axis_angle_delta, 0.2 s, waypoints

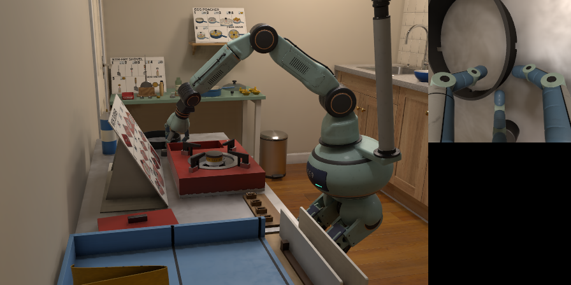R 553 -292 25, 20 -46 -87, -34 80 -50, 43, tips 0 -29 146, 25 15 146, -26 15 146. Base. Camera 917 1371 535, -30 -91 -29, -95 31 0

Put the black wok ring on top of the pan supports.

position: 0.0 0.0 0.0; gripper: 2.9; thumb: 0.0 0.9 0.0; index: -0.6 -0.3 0.0; middle: 0.6 -0.3 0.0
base: 0.0 0.0 0.0
